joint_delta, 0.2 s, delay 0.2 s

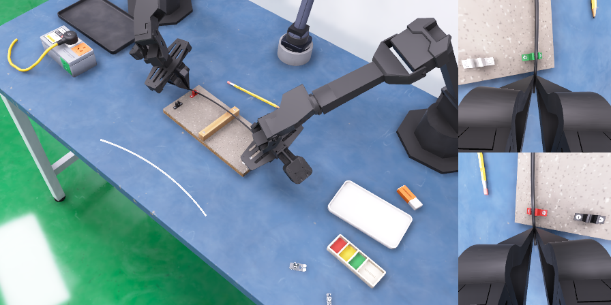R joints 39 23 100 25 67 118, 322 -158 32, -34 23 -91, 94 2 -35, 3. L joints 37 35 79 19 83 104, 373 152 31, -41 -10 -91, -88 32 36, 2. Camera 998 430 911, -51 -33 -80, -57 82 3

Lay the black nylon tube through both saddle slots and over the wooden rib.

R500503504502492494497 L500505502501493496498
